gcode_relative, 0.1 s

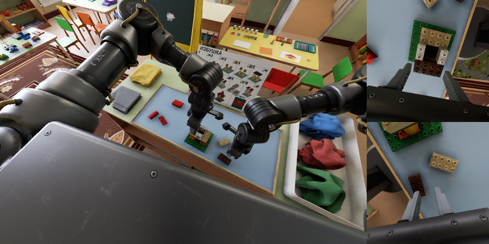R 361 -139 89, 0 0 -100, 94 -33 0, 31. L 416 56 128, 0 1 -100, -98 21 0, 69. Base. Camera 128 21 668, 47 16 -87, 33 -95 0

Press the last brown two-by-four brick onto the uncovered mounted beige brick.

T1 G91 G1 X-7.8 Y2.5 Z-3.7
T2 G91 G1 X7.4 Y7.0 Z2.6 A-0.4 B-0.1 C3.8 S68.6
